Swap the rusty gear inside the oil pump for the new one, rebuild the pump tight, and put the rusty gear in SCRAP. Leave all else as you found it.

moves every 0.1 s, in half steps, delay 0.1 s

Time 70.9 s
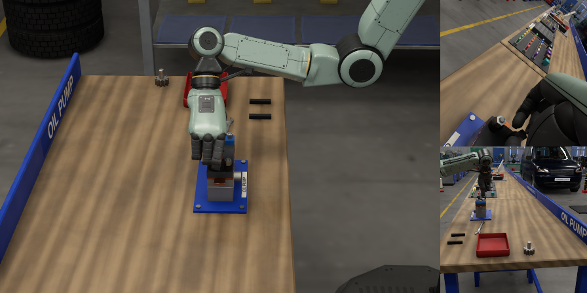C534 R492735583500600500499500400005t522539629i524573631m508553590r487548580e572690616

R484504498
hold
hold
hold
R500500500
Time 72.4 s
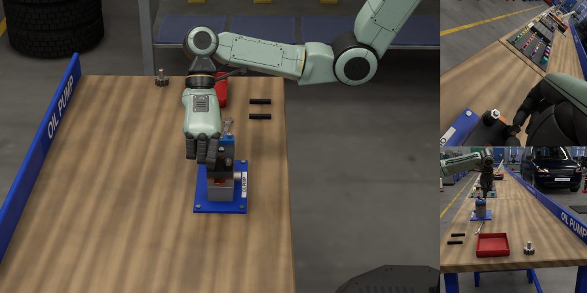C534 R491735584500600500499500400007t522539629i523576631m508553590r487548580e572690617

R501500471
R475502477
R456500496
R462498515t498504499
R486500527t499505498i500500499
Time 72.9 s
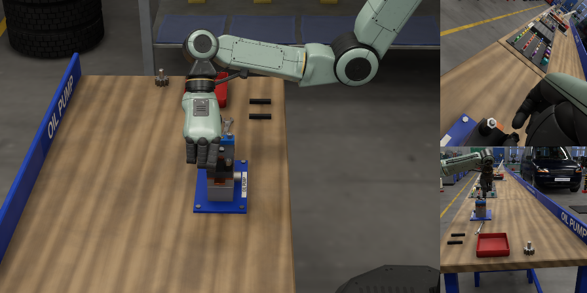C534 R488735581500600500499500400007t522537629i524573631m508553590r487548580e567687616

R511500523
R526498512t501500500
R532500503
R530500497
R517500483
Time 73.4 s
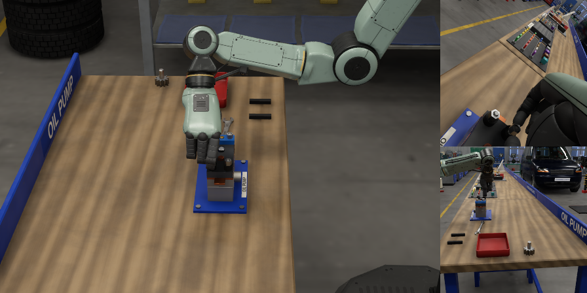C534 R492735584500600500499500400006t523539629i523576631m508553590r487548580e573690617

R499500470
R475502477
R457500494t499500500
R462498515
R484500525t497505498
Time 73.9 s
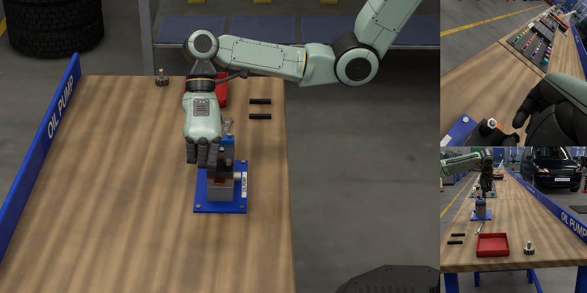C534 R488735581500600500499500400008t523536630i524574630m508553590r487548580e568687616

R510500524
R526498512t500501500
R533500502t501500500
R530502497
R512504494
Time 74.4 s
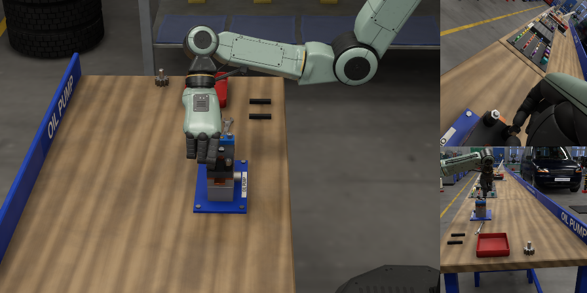C534 R492735584500600500499500400005t522540628i524575631m508553590r487548580e573690617

R494504488i500499500
R484506491
R482506497
R488502499
hold
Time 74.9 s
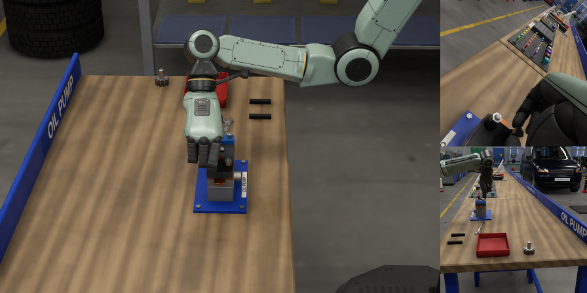C534 R490736582500600500499500400005t522540628i524574630m508553590r487548580e570689616

hold
Rt500501500i500498500
Rt500504500i501495500
hold
Rt500499500i501495500
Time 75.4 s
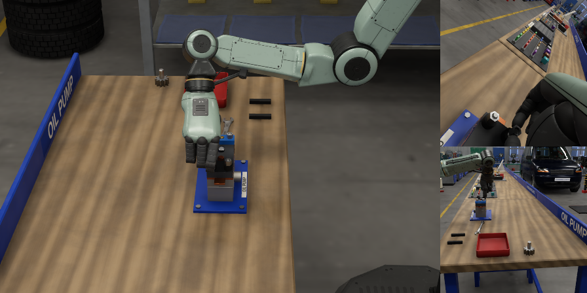C534 R490736582500600500499500400002t522541629i524571631m508553590r487548580e570689616

Rt500501499i500498499m500500499
Rt501506497i501494496m500500496r500501497
Rt501511495i501491494r500500496
Ri502490494m500500496
R502500501500502500500t502511496m500500496r500500497
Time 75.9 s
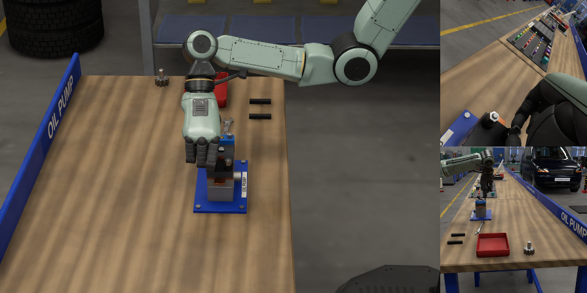C534 R490736582500600500499500400000t522542628i524570630m508553586r487549576e570689616

R502498501500508500500t502510496i502489495m500500496r500500497
R503496500500514500500m500500496r500500497
R501494498i502489494m500500496r500501497
R501494498m500500496r500501497
R501492498
